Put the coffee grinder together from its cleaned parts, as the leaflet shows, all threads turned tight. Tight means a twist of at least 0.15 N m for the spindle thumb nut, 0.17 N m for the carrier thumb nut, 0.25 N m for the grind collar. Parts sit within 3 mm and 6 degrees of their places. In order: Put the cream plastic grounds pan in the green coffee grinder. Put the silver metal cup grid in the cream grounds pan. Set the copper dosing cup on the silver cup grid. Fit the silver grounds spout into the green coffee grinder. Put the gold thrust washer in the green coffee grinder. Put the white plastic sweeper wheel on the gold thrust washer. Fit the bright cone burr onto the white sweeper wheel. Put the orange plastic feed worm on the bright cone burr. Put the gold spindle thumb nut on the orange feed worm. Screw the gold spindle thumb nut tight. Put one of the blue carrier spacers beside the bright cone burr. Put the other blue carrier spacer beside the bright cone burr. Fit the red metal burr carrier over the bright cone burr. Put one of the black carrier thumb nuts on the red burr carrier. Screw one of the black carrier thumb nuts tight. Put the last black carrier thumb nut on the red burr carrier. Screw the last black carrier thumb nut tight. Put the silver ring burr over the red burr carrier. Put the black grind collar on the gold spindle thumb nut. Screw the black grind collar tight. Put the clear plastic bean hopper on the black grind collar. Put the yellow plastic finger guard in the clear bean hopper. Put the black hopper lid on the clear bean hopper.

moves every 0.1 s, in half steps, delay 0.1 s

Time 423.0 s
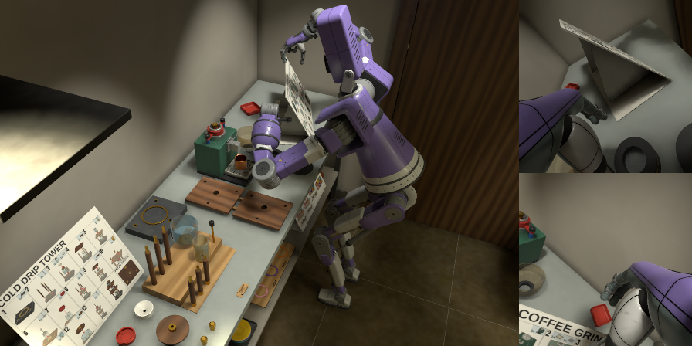C540 R542736736500600500403500525061t515509625i524584625m507585626r490541566e622724766 L521804676500600499486500401096t515510624i524399626m506396625r490460566e513780583

L502566502
L500548498
L500524498
L500506500
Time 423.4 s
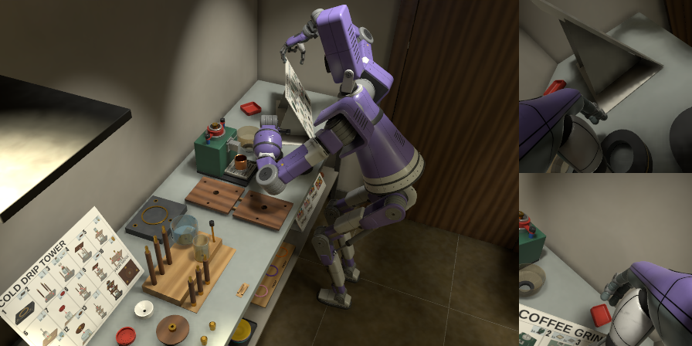C540 R542736736500600500403500525061t515509625i524584625m507585626r490541566e622724766 L522817677500600499485499401096t515510624i524399626m506396625r490460566e516784581

hold
hold
L498518500
L498536498t500496501i500499500m500503500
L500540498t500494501i500501500m500505500
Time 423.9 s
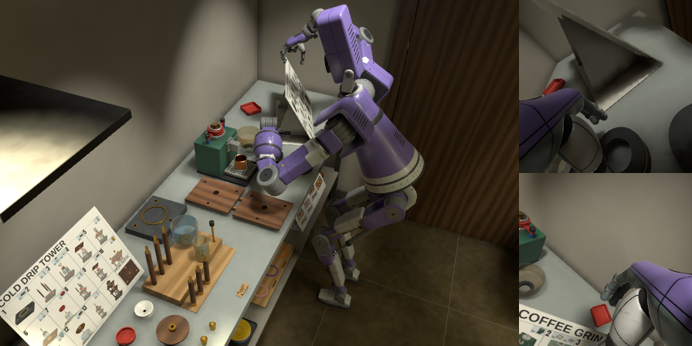C540 R542736736500600500403500525061t515509625i524584625m507585626r490541566e622724766 L522821677500600500485500401096t515509624i524399626m506397625r490460566e518786581

L500534498m500505500
L500520500i500502499m500505500
Lt500499500i500503499m500505500
L500502500t500503500m500505500
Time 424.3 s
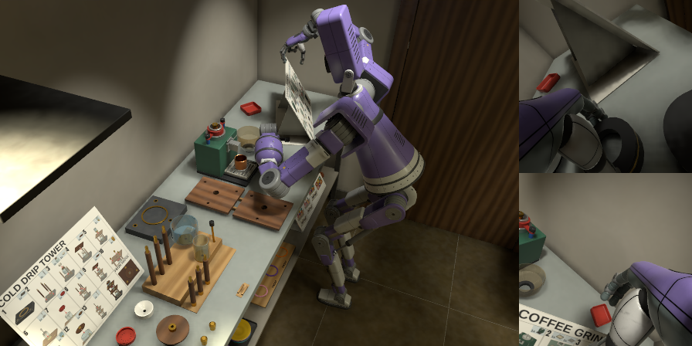C540 R542736736500600500403500525061t515509625i524584625m507585626r490541566e622724766 L522825677500600500485500401088t515506624i523402626m506403625r490460566e519787580

Li500505500m500505500
Li500506500m500505500
L500500500i500506500m501500500
Li500505500m500498500
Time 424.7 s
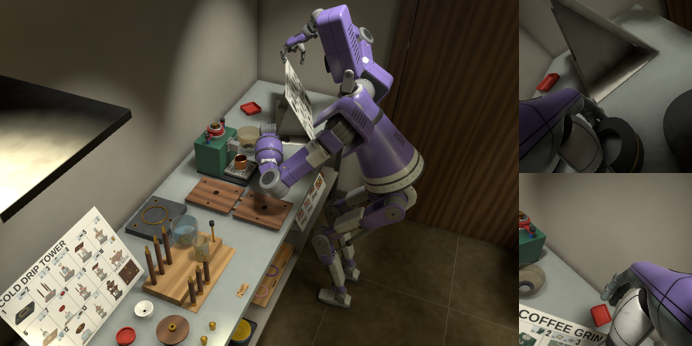C540 R542736736500600500403500525061t515509625i524584625m507585626r490541566e622724766 L522825677500600500485500401085t515508624i523408625m506408625r490460566e519787580

Li500506500
Lt500499500i500501500m500501500
Lt500491502i500504500m500505500r500500499
Lt501482504i500506501m500509500r500500497
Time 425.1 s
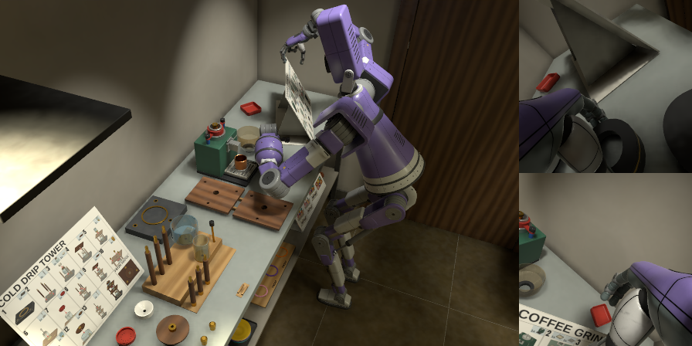C540 R542736736500600500403500525061t515509625i524584625m507585626r490541566e622724766 L522825677500600500485500401085t515509624i524411625m506406625r490460566e519787580

Lt501478503i499510500m500511499
Li499511500r500500497
Li499513500r500500497
Lt500482502
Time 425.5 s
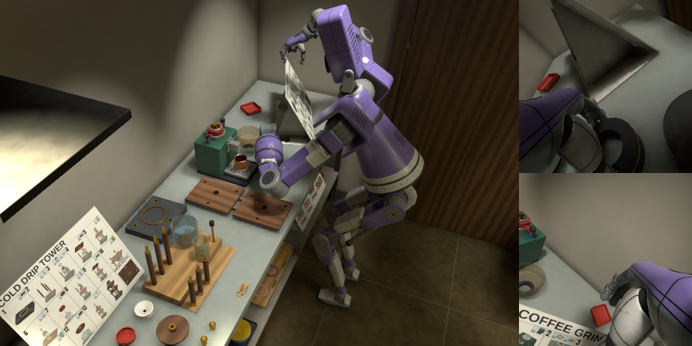C540 R542736736500600500403500525061t515509625i524584625m507585626r490541566e622724766 L522825677500600500485500401078t515504625i524411625m506410625r490460562e519787580

Lm500509499r500500497
Lr500500497
hold
Lr500499497
L500496500
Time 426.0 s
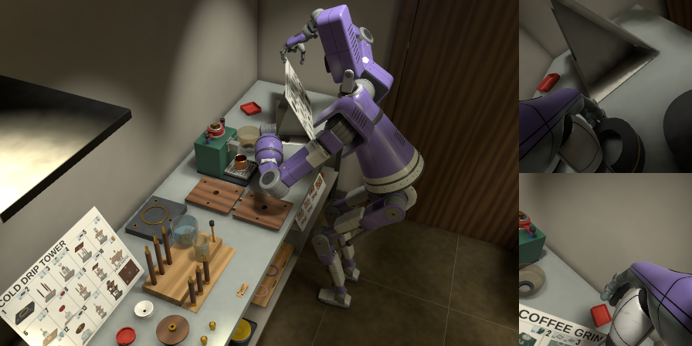C540 R542736736500600500403500525061t515509625i524584625m507585626r490541566e622724766 L522825677500600500486500401078t515504625i524411625m506410625r490460559e519787580

L500480500
L500460500r500499499
L500434500
L498410500e469462511
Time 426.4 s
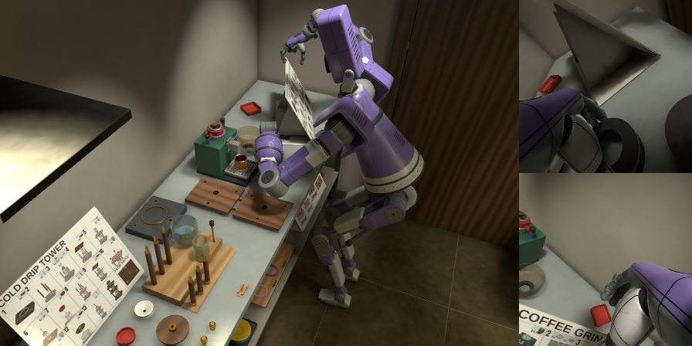C540 R542736736500600500403500525061t515509625i524584625m507585626r490541566e622724766 L522819677500600500485500401078t515504625i524411625m506410625r490458556e517785581

L488402499500494500500r500499499e467454511
L476398496500484500500
L463410493500474500500
L451424490500466500500
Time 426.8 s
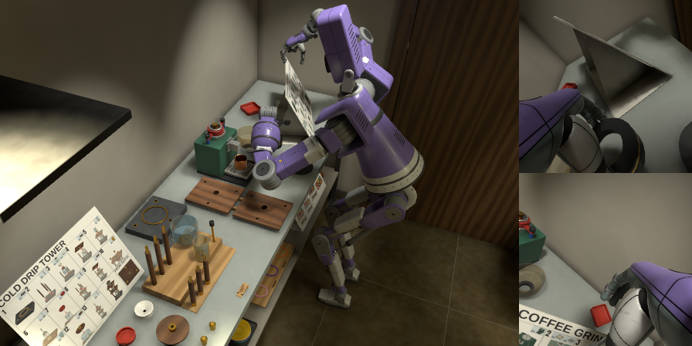C540 R542736736500600500403500525061t515509625i524584625m507585626r490541566e622724766 L517796676500600500497500400078t515504625i524411625m506410625r490457555e510775583

L447436490500464500500
L445440491500464500500
L445442491500464500500
L445442489500462500500
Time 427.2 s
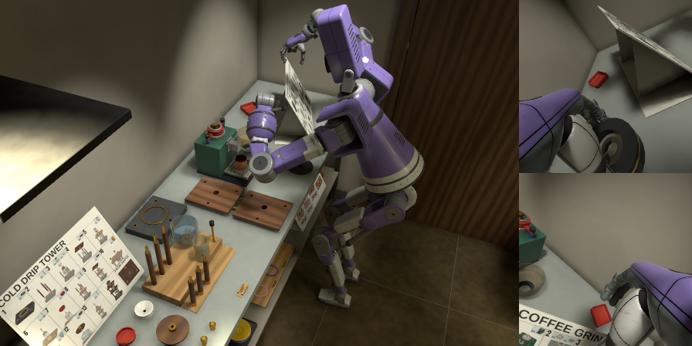C540 R542736736500600500403500525061t515509625i524584625m507585626r490541566e622724766 L506784674500600500521500402078t515504625i524411625m506410625r490457555e507768583

L445444489500462500500
L441448489500462500500
L441454489498464500500
L439460487498464502500
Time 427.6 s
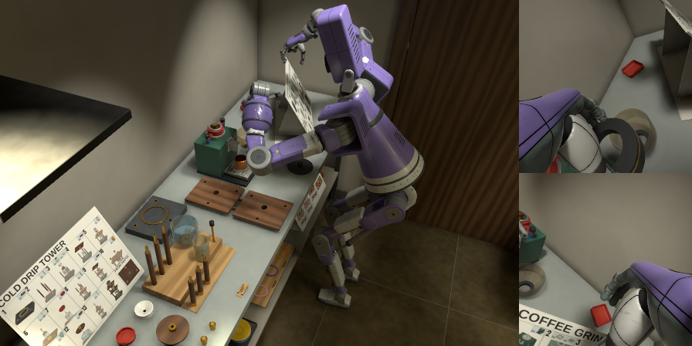C540 R542736736500600500403500525061t515509625i524584625m507585626r490541566e622724766 L492771671501600500550500414078t515504625i524411625m506410625r490457555e504761585

L433464486500462502500
L431472486500462502500
L429480486500464500500
L427486486500464500500
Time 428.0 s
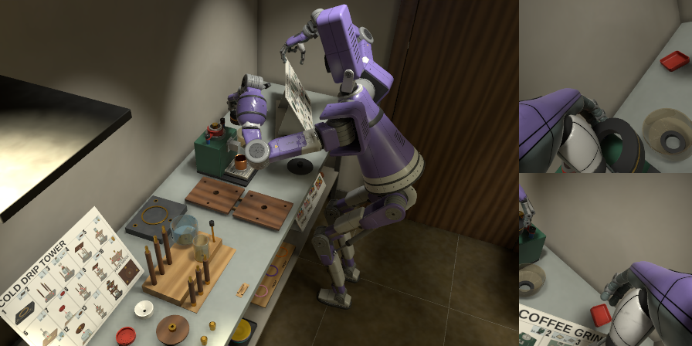C540 R542736736500600500403500525061t515509625i524584625m507585626r490541566e622724766 L479765668500600500570500429078t515504625i524411625m506410625r490457555e502756588

L422490484500462502500
L424498484498464502500
L431510486500468502500
L441522489500472502500e499498506
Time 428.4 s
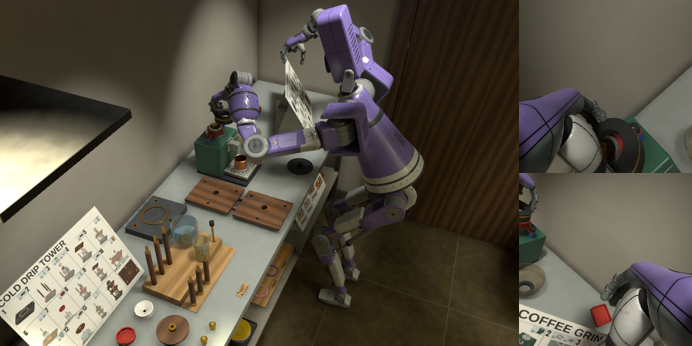C540 R542736736500600500403500525061t515509625i524584625m507585626r490541566e622724766 L462764665501600500587499451078t515504625i524411625m506410625r490457555e502754591

L465534493500484502500e500504500
L488538499500494502500
L500526500
Lt500483502i498513500m501509500
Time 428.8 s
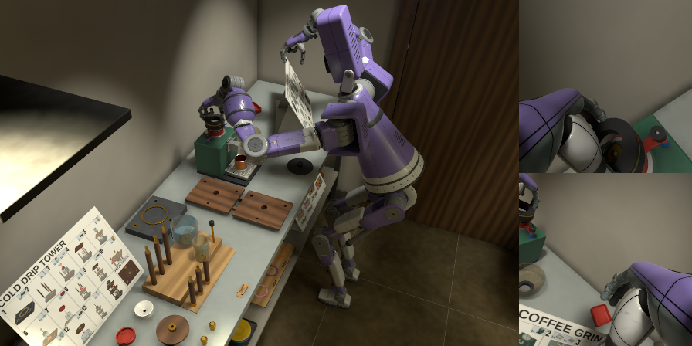C540 R542736736500600500403500525061t515509625i524584625m507585626r490541566e622724766 L456772664500600500592500460078t515504625i524411625m506410625r490457555e502756590

hold
hold
hold
hold
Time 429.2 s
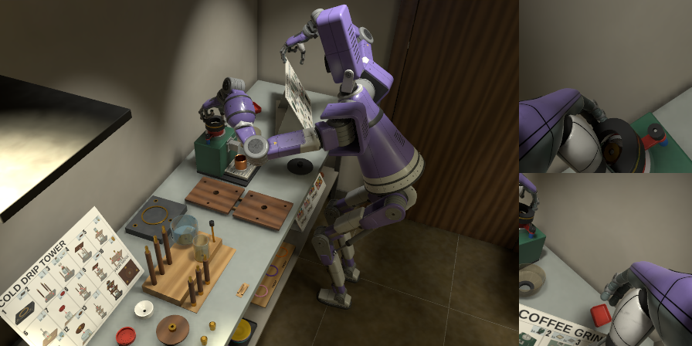C540 R542736736500600500403500525061t515509625i524584625m507585626r490541566e622724766 L456771664500600500592500460078t515504625i524411626m507411626r490457555e502756590

L502502500
hold
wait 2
L500502498
L498506498
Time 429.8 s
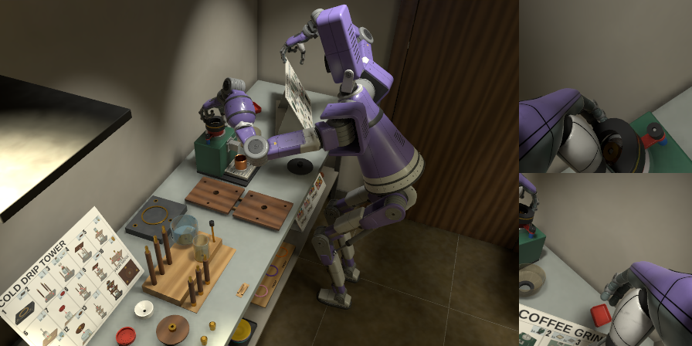C540 R542736736500600500403500525061t515509625i524584625m507585626r490541566e622724766 L456772664500600500592500460078t515504625i524411626m507411626r490457555e502756590

L498510498
L500510498
hold
hold
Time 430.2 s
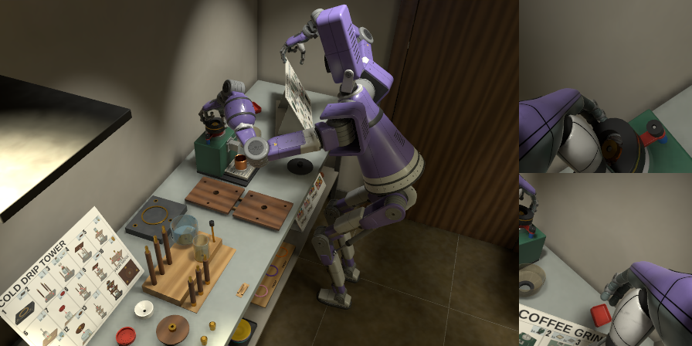C540 R542736736500600500403500525061t515509625i524584625m507585626r490541566e622724766 L456774664500600500592500460078t515504625i524411626m507410626r490457555e502757589

L502502500500542498500t501481502m500509499
L504502498500584498500t501479502i498514500m500510499
L504502498500598500500
L504502498500600500500t500479502i498516499m501512499
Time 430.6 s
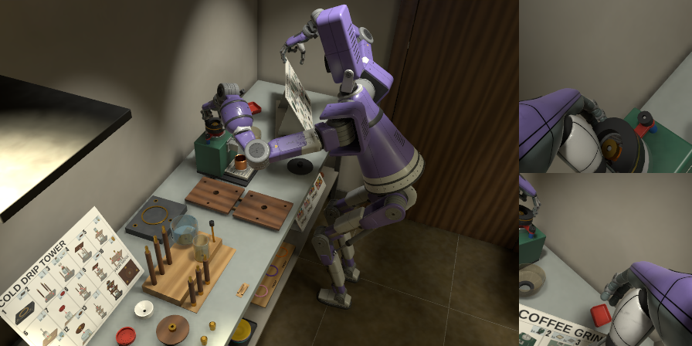C540 R542736736500600500403500525061t515509625i524584625m507585626r490541566e622724766 L456774664499600500555500416077t516502625i523410626m506410626r490457555e503757585

L502502498500602498500t499476502i499518499m501514498
L502502496500602498500t499475501i499519499m501515498
L502502496500602500500
L500502498498596500500t500476501
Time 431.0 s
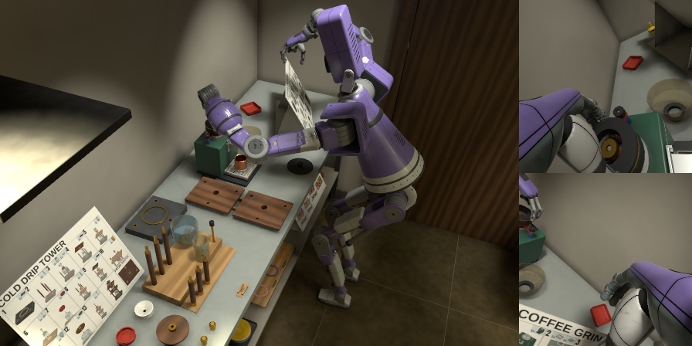C540 R542736736500600500403500525061t515509625i524584625m507585626r490541566e622724766 L457774664500600500492500400077t515502625i524410625m506409626r490457555e501754594

L500500498498582500500
L500500496498566500500t500479501i498518499m500514498
L498500496498556500500
L500500496498546500500t500488501i499510500m500508499
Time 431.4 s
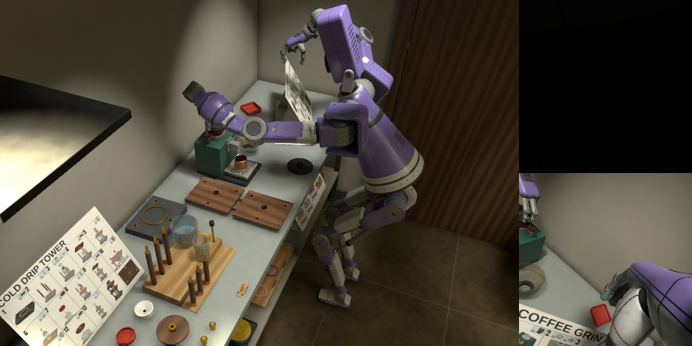C540 R542736736500600500403500525061t515509625i524584625m507585626r490541566e622724766 L457774664500600501443501418077t515502625i524410625m506409626r490457555e500743611

L500500498498524500500t500498500i500502500m500502500
Lt500501500i500499500m500499500
Li500498500m500498500
L500500498498490502500t500502500i500498500m501498500
